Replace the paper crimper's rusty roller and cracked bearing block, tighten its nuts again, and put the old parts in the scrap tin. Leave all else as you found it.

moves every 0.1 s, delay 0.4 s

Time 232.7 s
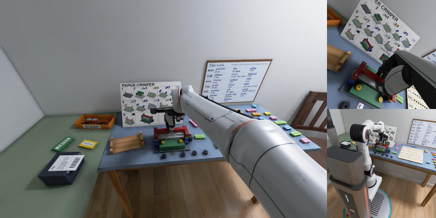C533 R511613382501600502490498599012t522549676i534582678m509582678r486561579l468559572e540535248

R500502500
R500503500
R501503499
R501502499
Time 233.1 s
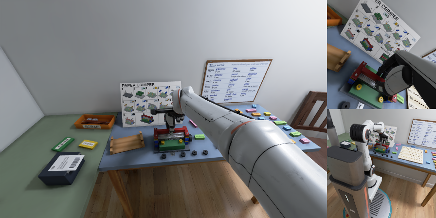C533 R511615382501600502490499599012t522549676i534582678m509582678r486561579l468559572e539535249

R501501499
R500502500
R500503500
hold
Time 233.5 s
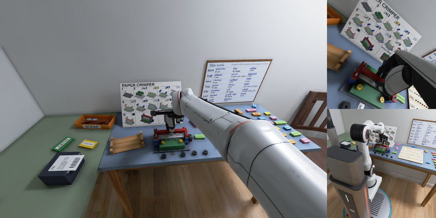C533 R511616382500600502490498599012t522549676i534582678m509582678r486561579l468559572e539535249

R501499499
hold
hold
R500499500
hold
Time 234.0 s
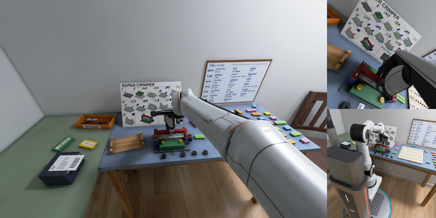C533 R511616382500600502490499599012t522549676i534582678m509582678r486561579l468559572e539535249

hold
Rt502514496i499493498m499493498
R501497499t500502500i500499500m500499500
Rt500499500i500501500m500501500
R500497500t500499500i500501500m500501500
R500496500t500499499i500502499m500502499
R501495500t500498499i500503499m500503499
R501493500t500493500i500508500m500509500r500498503l501498503
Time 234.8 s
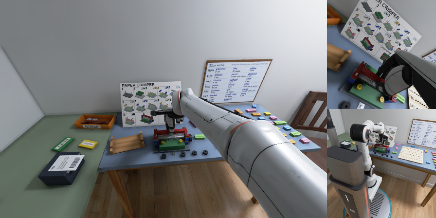C533 R511616382501600502490498599015t522547677i534583678m509584679r486561579l468559572e539535249

R500490499t500488500i500512500m500512500r500499505l500498505
R500485499t500492501i500509501r500496507l501497508
R501481500r500498508l501498506
R501479500r500500506l501500504
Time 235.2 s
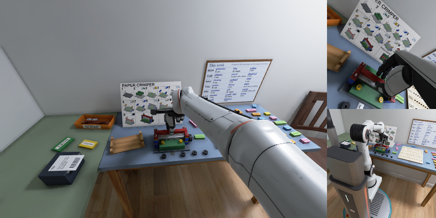C533 R511614382501600502490498599023t522543676i534588677m509588678r486560580l469559573e539535248

R500480500r500501505l501500502
R500489500r500500503l501500502
Rr500500503l500500502
R501500499r500499502l500500502
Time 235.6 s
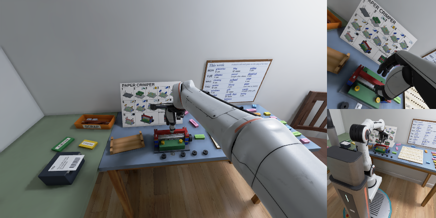C533 R511605382500600502490498599040t521535677i534597678m509597678r486558590l469556581e540535247

hold
Rl501499501
hold
Rt500499500i499503500m500499500
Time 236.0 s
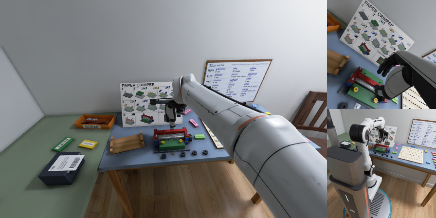C533 R511603382501600502490498599040t521535677i534597678m509597678r486557593l469556583e540535247

Rt500488502i498516503m499489495
Rt499470503i495534503m498470468
Rt500458499i492539499m499468445
Rt500463496i490533494m500480446
Rm502494467
Rm501498487
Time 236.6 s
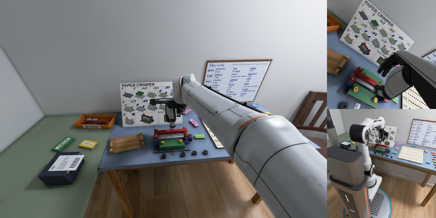C533 R511603382501600502490498599049t521528678i533608681m509589674r486557594l470555584e540535247

Rm501500493
Rm500501495
hold
hold
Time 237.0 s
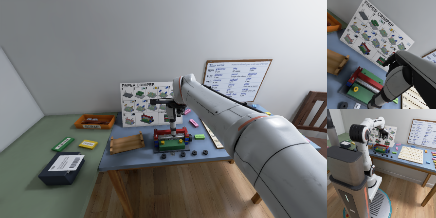C533 R511603382501600502490498599098t521485675i522648676m509561612r486557594l470555584e540535247

R502499499i499497501
R510500494t500505501i499487502
R518501488500502501500t501511501i500482502
R519501487500509501500t500513501i500486501
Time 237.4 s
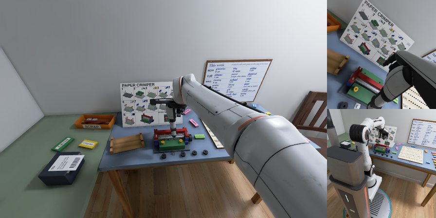C533 R511603382501600502490498599099t521484675i522648676m509562606r486557594l470555584e540535247

R517500489500515500500t500513500i500489500
R515501490499517499500t500512500i500489500
R515501490499517499500t500512500i500489500
R515501490499518500500t500512500i500489500
